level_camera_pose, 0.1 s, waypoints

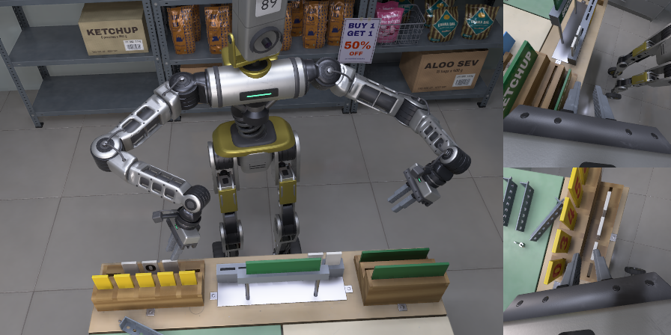R -255 1176 752, -41 89 -22, -48 0 88, 24. L 387 1093 853, -64 77 -9, -15 0 99, 24. Base. Camera 1322, -2 74 68, 100 2 0
R436794438459589478452500588024 L597773463436577491485500599024 B500500500

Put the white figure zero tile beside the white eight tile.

R430795438455588484466500594024 L597773463437577491486500599024 B499500500
